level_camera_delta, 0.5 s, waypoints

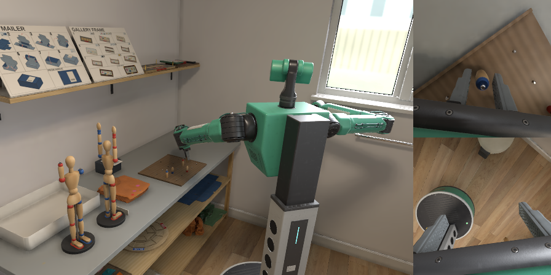R 714 648 1877, 0 100 0, 95 0 30, 110. L -81 880 1998, 24 97 9, 34 0 -94, 33. Base. Camera 927, 2 34 94, 100 -6 0

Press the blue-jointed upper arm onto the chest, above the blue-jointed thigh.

R500500500 L500500500500500500467 B500500500
